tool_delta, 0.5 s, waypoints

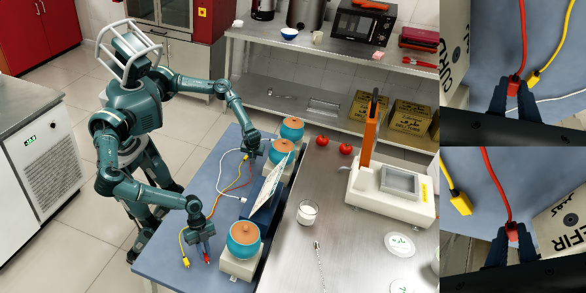R -8 1127 705, 24 87 -44, 87 0 49, 16. L 214 1127 1274, 12 91 39, -96 1 29, 16. Base. Camera 1183, 3 64 77, 100 -4 0

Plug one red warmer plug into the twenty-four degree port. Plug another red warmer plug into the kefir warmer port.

R514526464479500463484 L510507432517500540484
